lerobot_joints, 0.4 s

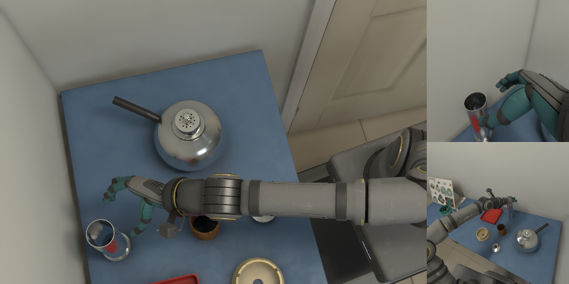R joints -54 30 -75 95 21 23 69, 620 -87 230, 67 21 -71, 29 -96 -1, 63, tips 13 1 104, 18 78 105, 4 77 105. Torso joints 471. Base. Camera 533 148 1225, -10 -29 -95, -93 36 -1
{"j1.pos": -53.5, "j2.pos": 30.0, "j3.pos": -74.5, "j4.pos": 95.5, "j5.pos": 20.7, "j6.pos": 22.9, "j7.pos": 69.5, "grip.pos": 79, "thumb_x.pos": 12.8, "thumb_y.pos": 1.4, "thumb_z.pos": 104.2, "index_x.pos": 17.6, "index_y.pos": 77.5, "index_z.pos": 105.1, "middle_x.pos": 3.6, "middle_y.pos": 77.4, "middle_z.pos": 105.3, "t1.pos": 471.4, "forward.pos": 0.0, "left.pos": 0.0, "turn_left.pos": 0.0}

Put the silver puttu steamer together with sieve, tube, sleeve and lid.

{"j1.pos": -47.7, "j2.pos": 29.9, "j3.pos": -68.7, "j4.pos": 93.8, "j5.pos": 22.3, "j6.pos": 20.3, "j7.pos": 66.7, "grip.pos": 79, "thumb_x.pos": 12.9, "thumb_y.pos": 1.3, "thumb_z.pos": 104.1, "index_x.pos": 17.6, "index_y.pos": 78.3, "index_z.pos": 105.0, "middle_x.pos": 3.6, "middle_y.pos": 77.5, "middle_z.pos": 105.3, "t1.pos": 471.4, "forward.pos": 0.0, "left.pos": 0.1, "turn_left.pos": 0.0}
